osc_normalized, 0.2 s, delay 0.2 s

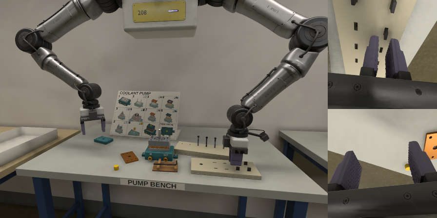R 119 -301 990, 0 0 -100, -57 82 0, 72. L 193 301 914, 0 0 -100, 100 -4 0, 15. Base. Camera 817 111 1240, -97 -13 -21, -13 99 -1

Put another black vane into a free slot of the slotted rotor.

[0.000, 0.000, 0.000, 0.000, 0.000, 0.000, -0.53, 0.007, -0.004, -0.039, 0.000, 0.000, 0.000, 0.69, 0.000, 0.000, 0.000]
